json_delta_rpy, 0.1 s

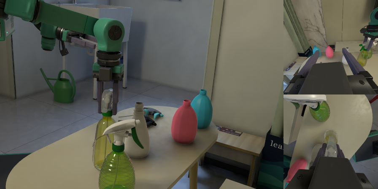R 443 -419 194, 0 0 -100, -92 39 0, 31. L 448 -79 329, 80 -58 -17, -59 -81 0, 80. Camera 325 -1291 533, 23 92 -31, 97 -22 6

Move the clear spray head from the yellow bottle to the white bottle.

{"right": {"position": {"x": -0.2, "y": 0.0, "z": -0.6}, "rotation": {"roll": 0.1, "pitch": 0.3, "yaw": -10.1}, "grip": 0.00}}
